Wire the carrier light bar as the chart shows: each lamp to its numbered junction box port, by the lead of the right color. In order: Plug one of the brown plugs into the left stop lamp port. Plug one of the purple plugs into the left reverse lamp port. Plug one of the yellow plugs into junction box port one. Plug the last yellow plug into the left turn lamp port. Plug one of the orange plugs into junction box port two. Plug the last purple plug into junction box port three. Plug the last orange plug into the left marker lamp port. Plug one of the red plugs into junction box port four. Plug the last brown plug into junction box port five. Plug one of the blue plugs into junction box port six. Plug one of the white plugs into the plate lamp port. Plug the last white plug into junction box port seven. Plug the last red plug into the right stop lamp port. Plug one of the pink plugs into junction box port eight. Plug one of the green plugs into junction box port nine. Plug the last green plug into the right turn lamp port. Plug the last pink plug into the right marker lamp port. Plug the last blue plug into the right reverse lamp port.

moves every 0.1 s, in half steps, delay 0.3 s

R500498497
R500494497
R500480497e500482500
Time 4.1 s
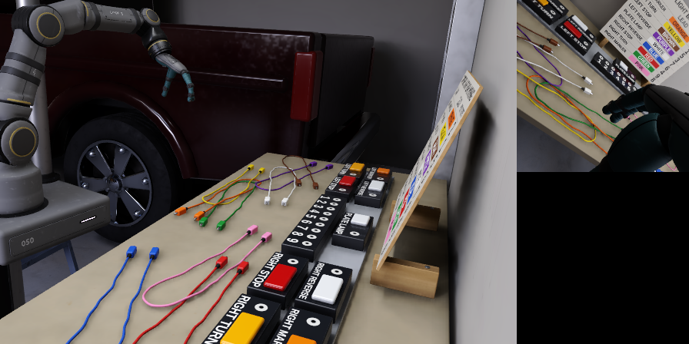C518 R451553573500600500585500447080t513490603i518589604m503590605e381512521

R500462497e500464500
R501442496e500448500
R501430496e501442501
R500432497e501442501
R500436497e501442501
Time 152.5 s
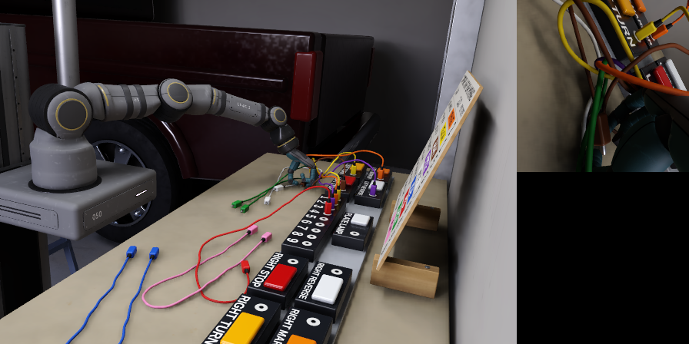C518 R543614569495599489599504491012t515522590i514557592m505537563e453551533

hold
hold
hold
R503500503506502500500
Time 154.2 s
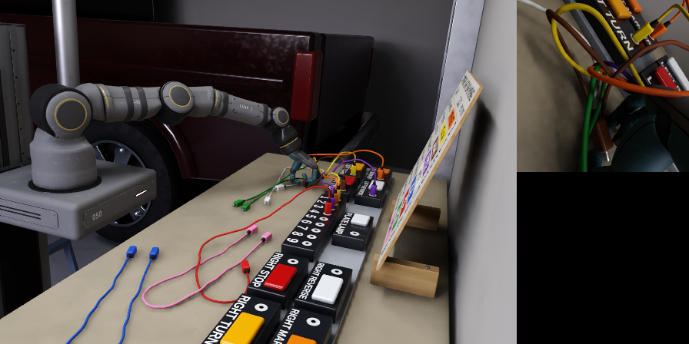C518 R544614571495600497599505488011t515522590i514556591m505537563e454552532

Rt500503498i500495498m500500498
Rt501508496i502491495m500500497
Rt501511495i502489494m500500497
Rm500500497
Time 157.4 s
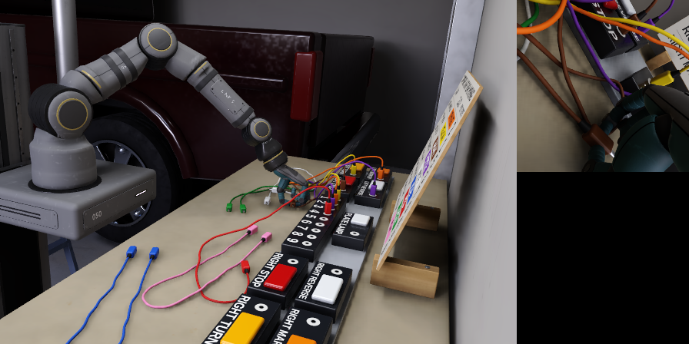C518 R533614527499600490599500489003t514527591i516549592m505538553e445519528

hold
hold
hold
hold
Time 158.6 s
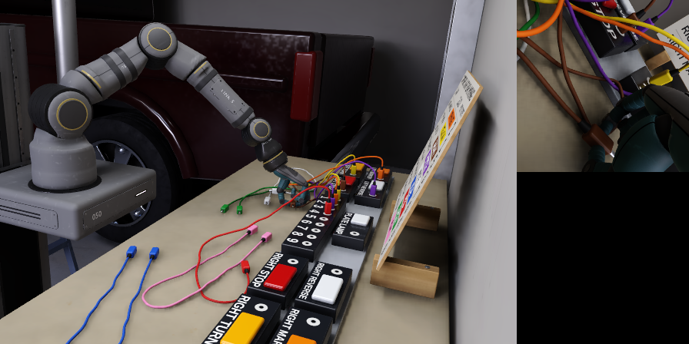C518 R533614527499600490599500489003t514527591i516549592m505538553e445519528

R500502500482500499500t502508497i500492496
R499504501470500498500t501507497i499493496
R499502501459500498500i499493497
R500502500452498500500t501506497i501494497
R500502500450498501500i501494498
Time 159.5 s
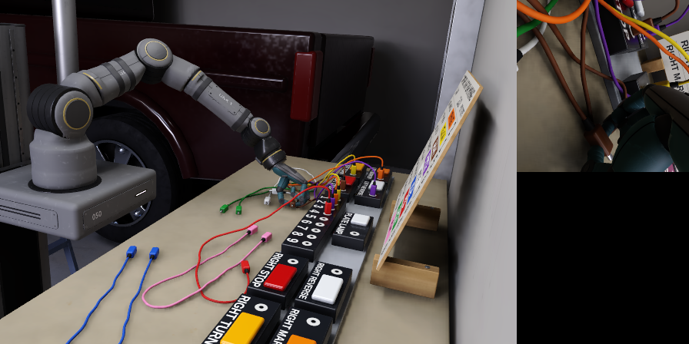C518 R533614526500593462600497491004t514526591i515549591m505538553e440529539

R500504500456500513500
R499504499463500511500
hold
R499504499486500506500
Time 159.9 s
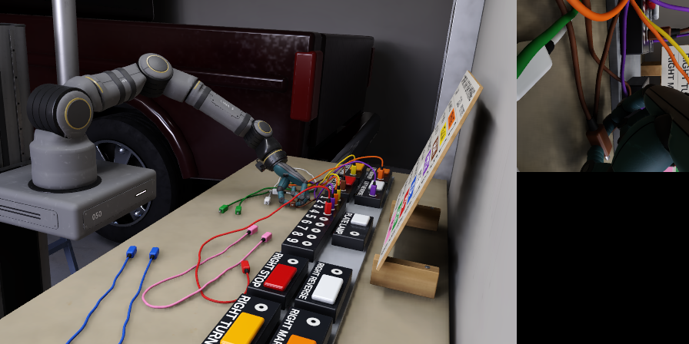C518 R533613526496580440600500492004t514526591i516549591m505538553e439538543

hold
hold
hold
hold
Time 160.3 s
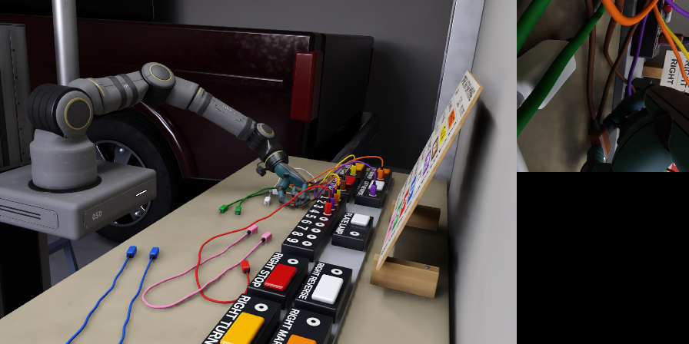C518 R533613526492571430600503492004t515526591i516549591m505538553e441543543

R500500497500500500500
hold
hold
hold
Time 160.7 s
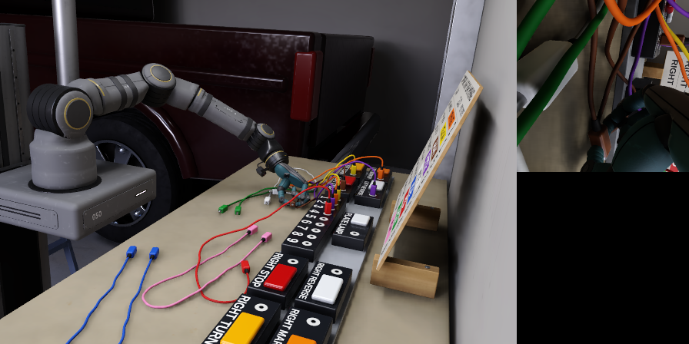C518 R533613526492571430600503492004t515526591i516549591m505538553e441544543

R500500497
hold
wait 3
Rt500505498i500497499m500499501
R500504497t500501499i499501500m500499504
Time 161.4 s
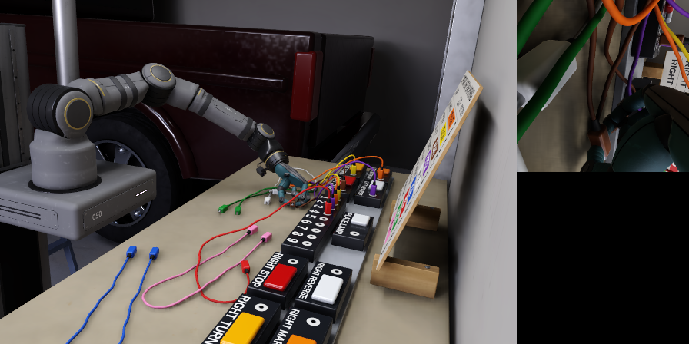C518 R533613526492571430600503492004t515526591i516549591m505538553e441543543

Rt500497499i499506500m500500506
Rt500496500i499507500m500501506
R500502497t500496500i499508501m500500504
Ri499507501m500500502
Rt500499500i499506501m500500502
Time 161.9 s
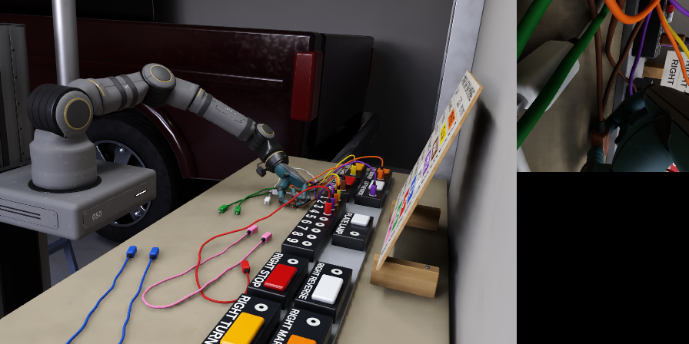C518 R533613526492571430600503492006t514525590i515551591m505537558e441544543

hold
Ri499504502m500500501
Rm500499501
R501498501
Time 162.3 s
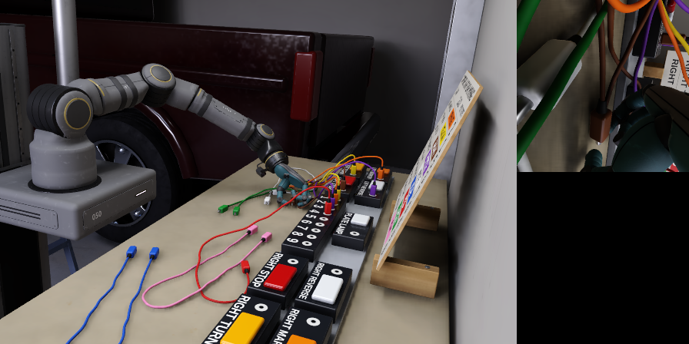C518 R533613525492571430600503492012t514522591i514557591m505537561e441544543

R500498506i499502502
R501500510
R501504516i500501501
Ri500499500
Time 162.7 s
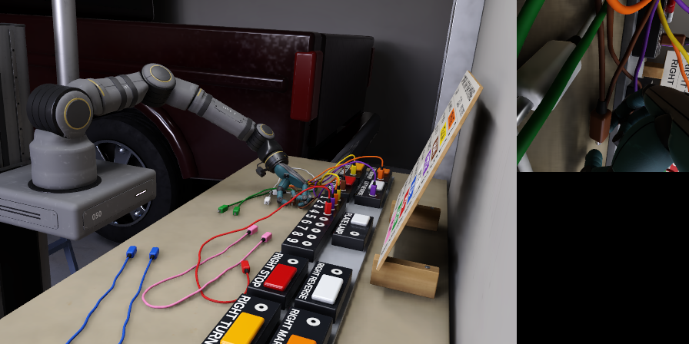C518 R533613526492571430600503492012t514522591i514558591m505536562e441544543

R501504510
R500504506i500498500
hold
Ri500498500
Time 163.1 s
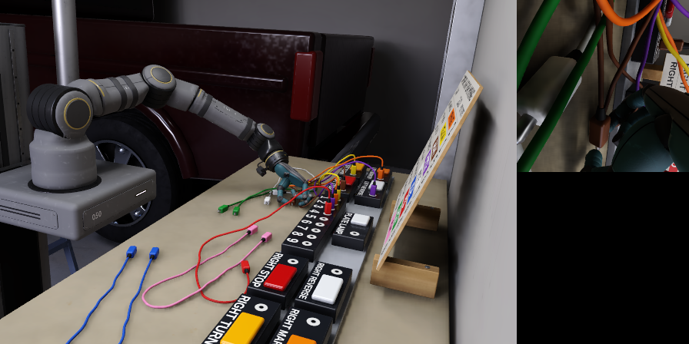C518 R533613527492570429600503492013t514522591i514559593m505536562e441544543

Ri500497499
hold
R500502506504502501500i501497499
R500500508508506500500i501497499
R501498516513510501500i501497499
R503498520514512500500
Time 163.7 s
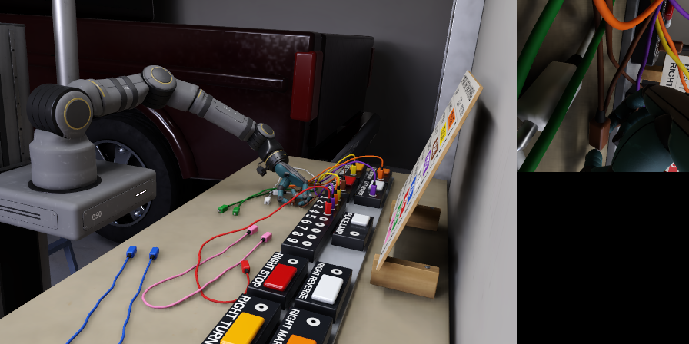C518 R533613528492571430600503492012t514522591i514558592m505536562e441545543

R501500521511510500500i500498499
R501502518508508500500
R501504513506506500500
hold
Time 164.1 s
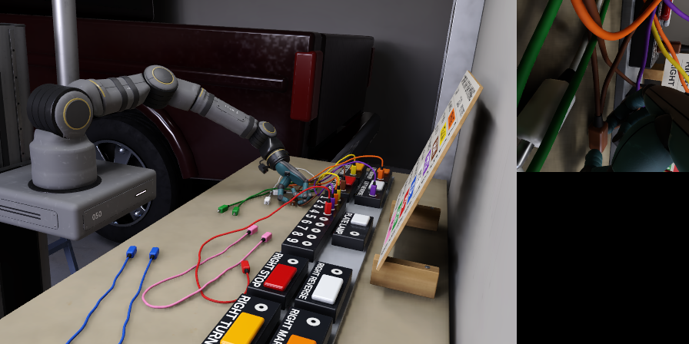C518 R533613530489574433599503488011t514522591i515556591m505536562e443545542

hold
Ri500501501
hold
hold
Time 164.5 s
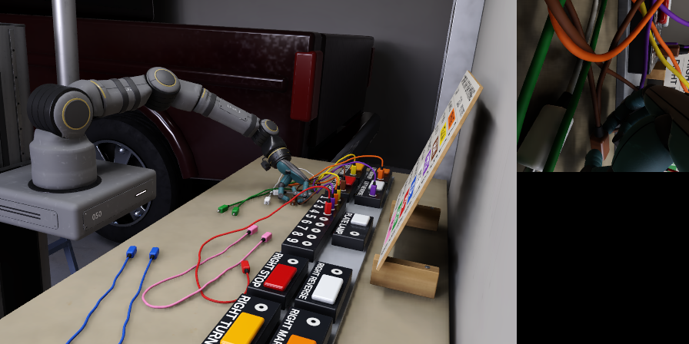C518 R534614533487576437599504484010t514522591i515555591m505536562e444546541

R500502500t500503500i500498501
Rt500505500i500496501
hold
Rt500504500i500495500
Ri501494500
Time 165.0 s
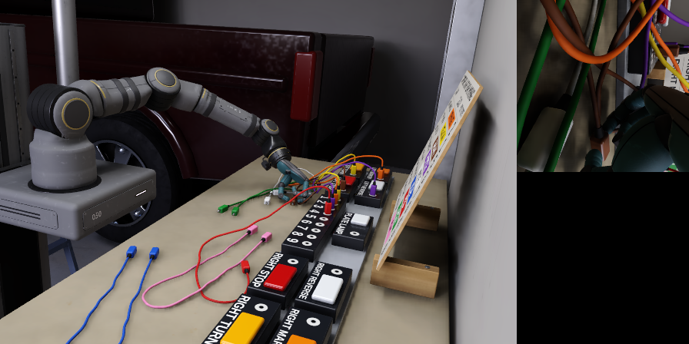C518 R534614533487577437599503484010t514523591i515555591m505536562e444546541

Ri500499500
Rt500498500i500498499
Rt501506496i502491495m500500499
Rt502513492i503484491m500500497
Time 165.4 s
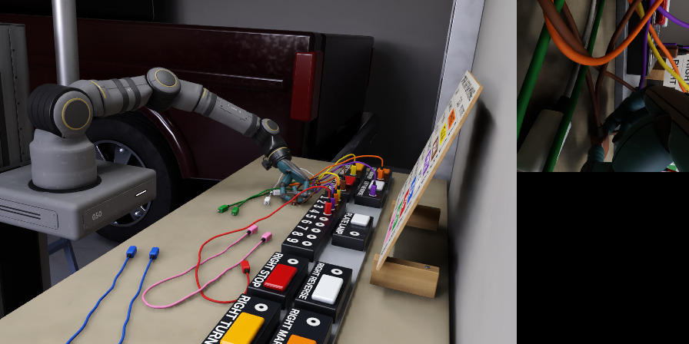C518 R534613533487577437599503484004t514527591i515553592m505536562e444546541

Rt502517490i504481489
Rm500500497
Rm500500497
Rt502517490
